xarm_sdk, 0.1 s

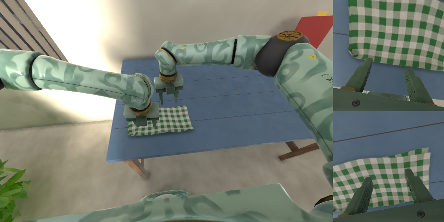R 527 -63 77, -8 -1 -100, 6 -100 1, 56. L 414 45 77, 8 1 -100, -8 -100 -1, 56. Base. Head -7 54. Camera 161 -9 509, 58 -7 -81, -12 -99 0
right.set_servo_cartesian([527.3, -63.4, 76.6, 179.6, 4.5, 3.5])
right.set_gripper_position(434)
left.set_servo_cartesian([413.8, 44.6, 77.0, -179.1, -4.7, -4.8])
left.set_gripper_position(430)
base.move(0.0, 0.0, 0.0)
head.move(-6.9, 54.3)

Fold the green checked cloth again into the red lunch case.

right.set_servo_cartesian([531.2, -34.1, 69.7, 180.1, 4.7, 0.0])
right.set_gripper_position(438)
left.set_servo_cartesian([413.9, 17.4, 69.9, -180.0, -4.2, -1.2])
base.move(0.0, 0.1, 0.0)
head.move(-6.8, 54.2)
